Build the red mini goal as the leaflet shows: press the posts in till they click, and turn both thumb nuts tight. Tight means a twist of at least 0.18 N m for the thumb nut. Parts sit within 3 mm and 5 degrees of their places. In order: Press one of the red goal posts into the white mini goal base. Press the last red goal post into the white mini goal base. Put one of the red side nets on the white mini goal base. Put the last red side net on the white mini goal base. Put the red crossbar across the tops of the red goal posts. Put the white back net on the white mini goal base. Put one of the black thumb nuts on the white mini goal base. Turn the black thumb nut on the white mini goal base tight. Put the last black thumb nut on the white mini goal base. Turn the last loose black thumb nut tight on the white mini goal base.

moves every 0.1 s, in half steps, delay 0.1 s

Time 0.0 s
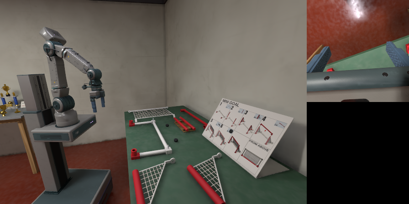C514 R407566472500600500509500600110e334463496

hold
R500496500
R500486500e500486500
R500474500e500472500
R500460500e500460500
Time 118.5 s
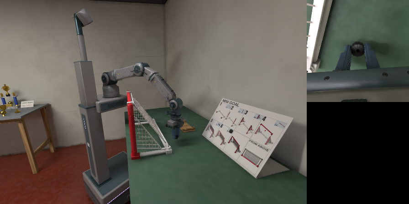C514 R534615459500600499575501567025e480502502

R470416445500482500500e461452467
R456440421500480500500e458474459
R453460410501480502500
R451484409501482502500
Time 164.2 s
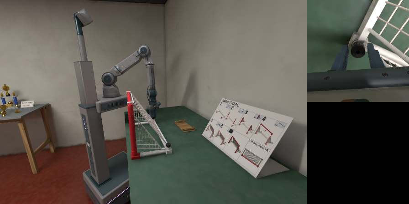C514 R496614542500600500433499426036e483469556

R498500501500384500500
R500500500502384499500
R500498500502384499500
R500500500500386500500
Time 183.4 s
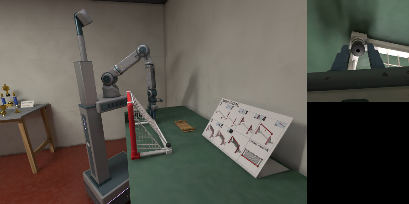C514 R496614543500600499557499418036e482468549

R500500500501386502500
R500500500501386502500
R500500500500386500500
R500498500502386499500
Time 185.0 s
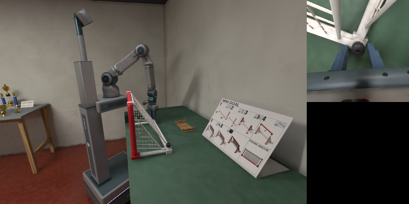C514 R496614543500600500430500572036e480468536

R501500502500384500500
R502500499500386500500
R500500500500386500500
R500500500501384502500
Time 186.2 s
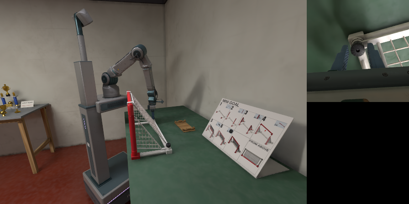C514 R496614543500600500510500401036e476473517

R500500500500428500500
R500500500
hold
R500500500500500500463
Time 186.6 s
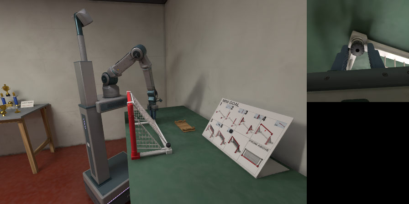C514 R496614543500600500559500419036e475473516

hold
hold
R500500500500502500500
R500500500500510500500e499502493
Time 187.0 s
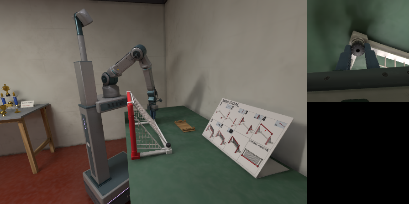C514 R496614543500600500559500419025e475473516

R500500500500546500500e500500497
R500500500500588500500
R500500500500610500500e503494513
R500500500500616500500
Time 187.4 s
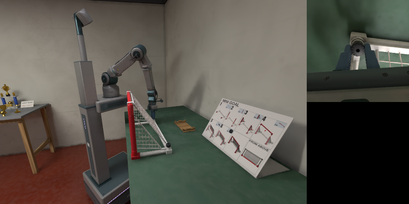C514 R496614543500600500531500405024e476473516

R500500500499616498500e505494516
R502500499499616498500
R502500499500616500500
R500500497498616501500
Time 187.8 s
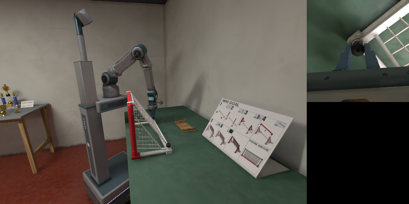C514 R496614543500600500451500413024e476472519

R500500497498616501500
R499500498497616500500e509490534
R499500498497616500500
R499500498498616501500
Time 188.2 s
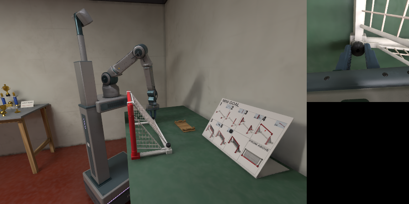C514 R496614543500600500403500477024e478470525

R499500498498616501500
R499500498498616501500
R499500498498616501500
R499500498498616501500
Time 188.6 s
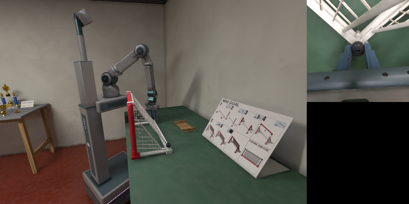C514 R496614543500600500417500556024e480468534

R499500498498616501500
R499500498500616500500
R499500498500616500500
R499500498500616500500
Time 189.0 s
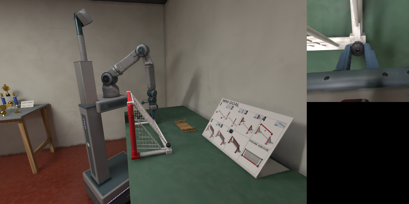C514 R496614543500600500485500599024e481468540

R499500498498614501500
R500500500498614501500
R500500500498616501500
R500500500498616501500
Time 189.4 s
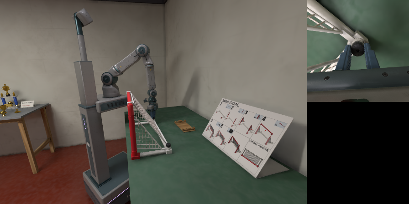C514 R496614543500600500563500578024e482468543

R500500500498614501500
R500500500498614501500
R500500500498614501500
R500500500498614501500
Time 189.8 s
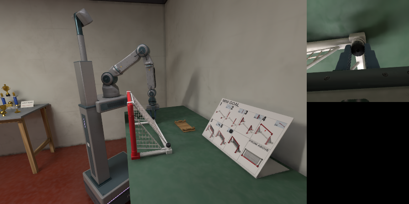C514 R496614543500600500600500506024e482468545

R500500500498614501500
R500500500498616501500
R500500500498616501500
R500500500500614500500
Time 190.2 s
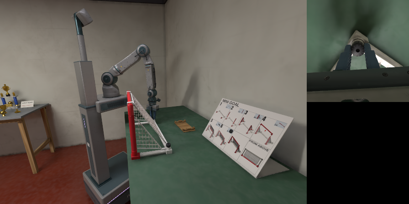C514 R496614543500600500572500431024e482468547

R500500500500614500500
R500500500500614500500e500500513
R500500500500614500500e501500514
R500500500498616501500e502500519
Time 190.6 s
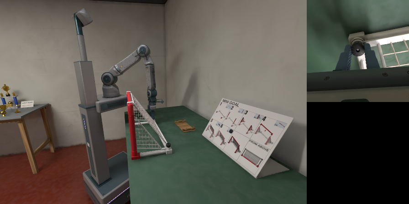C514 R496614543500600500498500400024e482468549

R500500500498616501500e504502528
R500500500500608500500e503504546
R500500500500568500500
R500500500500526500500
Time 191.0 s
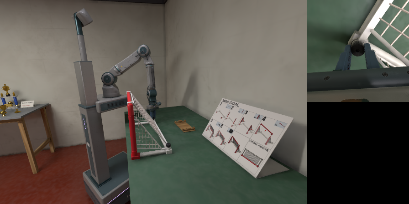C514 R496614543500600500433500426024e483468555

hold
hold
R500500500500500500514
R500500500500500500512
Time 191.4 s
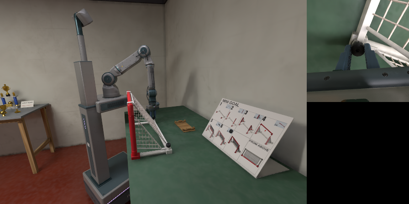C514 R496614543500600500419500442024e483469557

hold
hold
R500500500500476500500
R500500500500434500500
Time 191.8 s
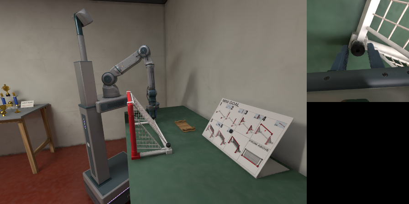C514 R496614543500600500419500442036e483469557

R500498500500402500500
R500498500500392500500
R500500500500390500500
R500500500500390500500
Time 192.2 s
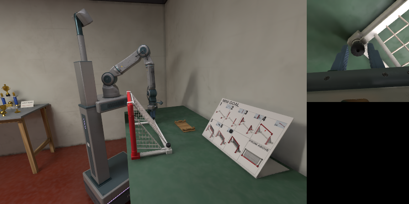C514 R496614543500600500465500406036e483468553

R500500500500390500500
R500500500502392499500
R498500501502416499500
R499500498500456500500
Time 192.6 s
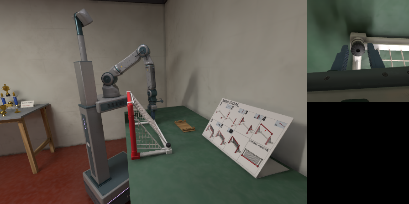C514 R496614543500600499533500406036e482468549

hold
R501500502
R500500500500502500463
hold
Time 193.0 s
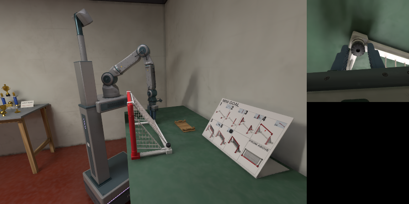C514 R496614543500600500559500419036e482468548

hold
hold
R500500500500520500500
R500500500500556500500
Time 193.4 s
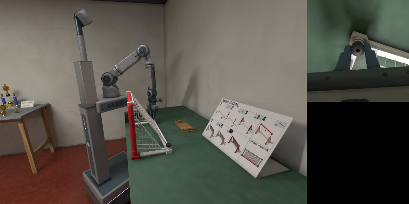C514 R496614543500600500558500419025e482468548

R500500500500584500500
R500500500500594500500e502500506
R500500500500596500500
R500500500500596500500
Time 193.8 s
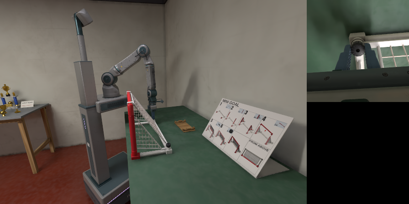C514 R496614543500600500512500401025e482468550

R500500500500576500500
R500500500500540500500
hold
hold
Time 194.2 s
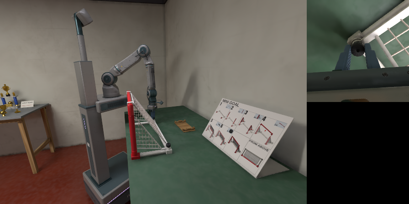C514 R496614543500600500463500407025e483468552

R500500500500530500500
R500500500500552500500
R500500500500542500500
hold
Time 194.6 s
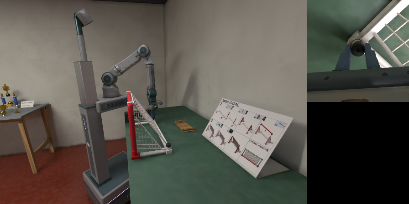C514 R496614542500600500446500416025e483468553

R500500500500504500500
hold
R500500500500508500500
R500500500500530500500
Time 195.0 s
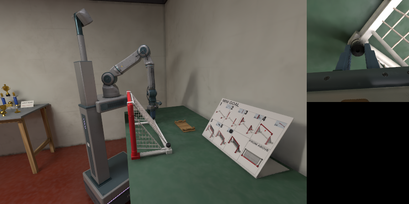C514 R496614542500600500440500420024e483468554

R500500500500550500500
R498500501500542500500
hold
hold
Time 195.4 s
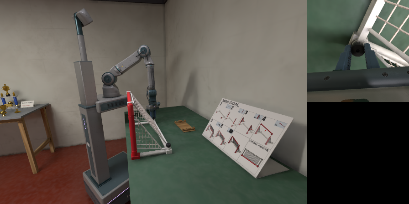C514 R496614542500600500424500435025e483469557

R498500501500504500514
R500500500500504500513
R500500500
hold
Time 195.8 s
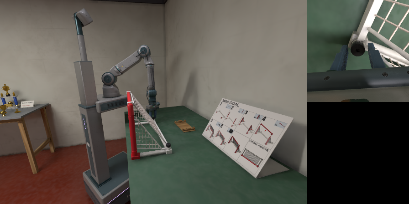C514 R496614543500600500422500437038e483469557

R500496500
R500484500
R500466500
R501444502
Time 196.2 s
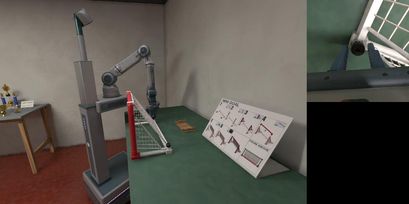C514 R496613542500600500422500438038e483468558

R504426502e456458583
R512414503e450464605
R519412505e450474608
R524416504e453482593
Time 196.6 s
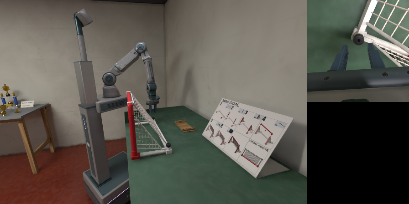C514 R497599543500600500422500438038e475460574

R522426503e460492575
R518446504e471498553
R511466504e483500534
R506484501
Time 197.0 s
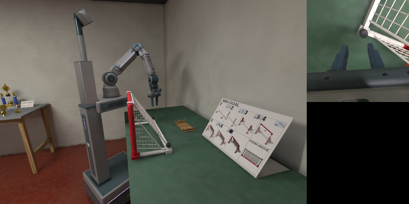C514 R501583544500600500422500438038e466457589

hold
hold
hold
hold
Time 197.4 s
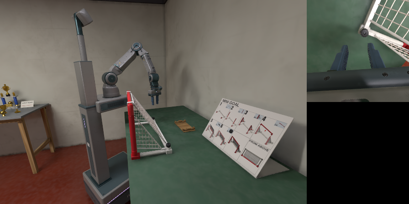C514 R502581544500600500422500438038e465457591

hold
hold
hold
hold
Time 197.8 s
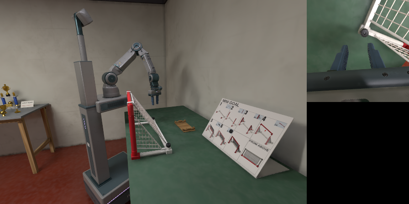C514 R502581544500600500422500438038e465457591

hold
hold
hold
hold
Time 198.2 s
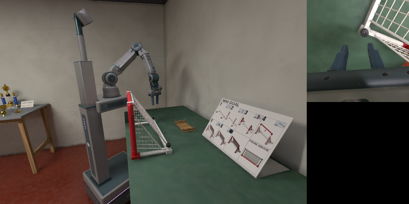C514 R502581544500600500422500438038e465457591

done
